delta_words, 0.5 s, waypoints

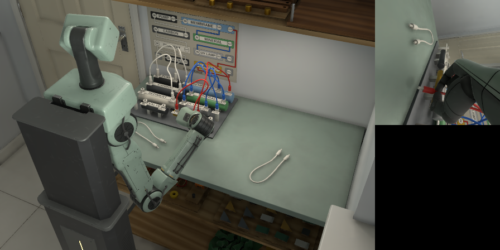R -24 1183 1400, 31 70 64, -83 -12 54, 0, tips 23 46 128, 25 64 130, 8 54 76, -13 52 67. Base. Camera 1249, -3 65 76, 100 4 0

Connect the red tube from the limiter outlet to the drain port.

R right 28 up 64 near 3 tipaway 5 ccw 6 tipright 4t503524485i505478484m500499500r500500500 B500500500
